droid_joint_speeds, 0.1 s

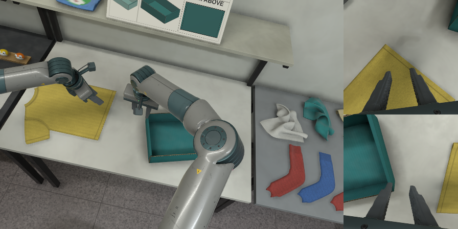R joints 111 14 -121 80 -70 63 57, 712 -52 877, 13 4 -99, -4 100 4, 40. L joints 81 37 -80 95 -106 73 22, 731 154 847, 34 -23 -91, -58 -81 -1, 42. Torso joints 592. Base. Camera 194 -204 1745, 54 3 -84, 28 -95 14

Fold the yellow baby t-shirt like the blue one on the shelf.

[-0.01, -0.06, 0.00, -0.06, 0.02, 0.07, 0.02, 0.69, -0.02, 0.00, 0.01, -0.04, -0.02, -0.02, 0.07, 0.67, 0.000, 0.000, 0.000, 0.00]
